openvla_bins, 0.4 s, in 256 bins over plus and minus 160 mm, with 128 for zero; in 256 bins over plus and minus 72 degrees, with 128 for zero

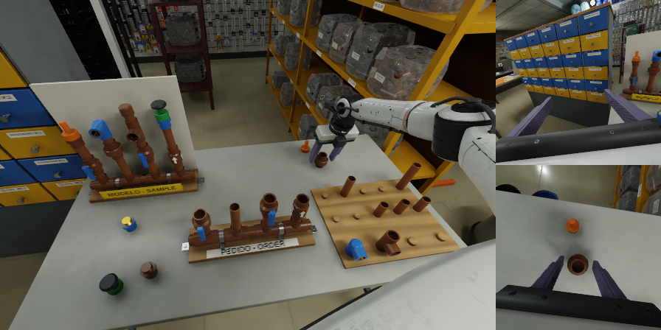R 287 -27 828, -4 55 84, 99 -10 11, 71. L -584 230 284, -57 -41 71, 81 -41 41, 128. Base. Head -24 45. Camera 606, 0 -71 -71

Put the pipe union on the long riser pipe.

128 131 131 129 128 128 61 128 128 128 128 128 128 255 128 128 128 128 128
